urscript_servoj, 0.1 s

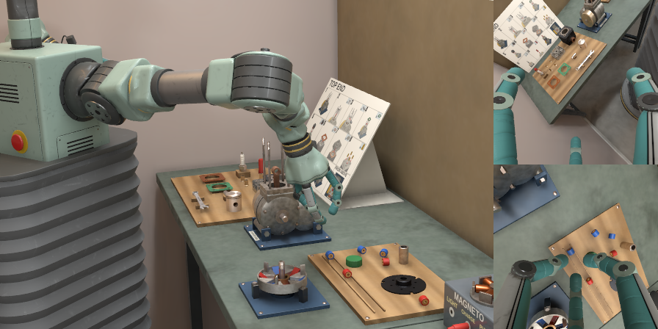R joints 34 101 -56 129 -136 72 -61, 328 -514 113, 27 -18 -94, -17 -97 14, 25, tips 0 -20 146, 18 10 147, -18 10 147. L joints 41 55 -3 131 -113 110 -131, 397 212 308, 30 -69 -66, -92 -40 0, 142, tips 0 82 147, 71 -41 147, -71 -41 147. Torso joints 372. Base. Camera -1007 -1310 669, 77 57 -28, 59 -81 -4
servoj([0.6014, 1.7680, -0.9750, 2.2471, -2.3722, 1.2584, -1.0585]) # right
rq_move(211) # right
set_thumb([0.000, -0.020, 0.146]) # right
set_index([0.018, 0.010, 0.147]) # right
set_middle([-0.018, 0.010, 0.147]) # right
servoj([0.7070, 0.9513, -0.0571, 2.2841, -1.9756, 1.9177, -2.2844]) # left
rq_move(0) # left
set_thumb([0.000, 0.082, 0.147]) # left
set_index([0.071, -0.041, 0.147]) # left
set_middle([-0.071, -0.041, 0.147]) # left
set_torso([0.372])
set_base([0.000, 0.000, 0.0000])

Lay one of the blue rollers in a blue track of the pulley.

servoj([0.5724, 1.7384, -1.0113, 2.2188, -2.4302, 1.2437, -1.0111]) # right
set_base([0.000, 0.000, 0.0001])
